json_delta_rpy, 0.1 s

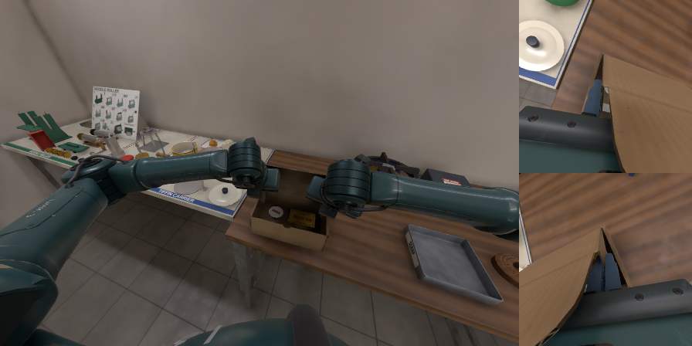R 471 -89 147, 59 -9 -80, -29 -95 -10, 2. L 495 93 143, 57 -6 -82, 1 -100 8, 14. Base. Head 13 37. Camera 113 19 491, 78 18 -60, 22 -98 0

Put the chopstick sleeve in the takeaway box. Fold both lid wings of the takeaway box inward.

{"right": {"position": {"x": -0.8, "y": 0.2, "z": -0.6}, "rotation": {"roll": 0.1, "pitch": -0.7, "yaw": 0.1}, "grip": 0.04}, "left": {"position": {"x": -1.0, "y": 0.0, "z": -1.2}, "rotation": {"roll": -0.1, "pitch": -0.9, "yaw": 0.1}}}
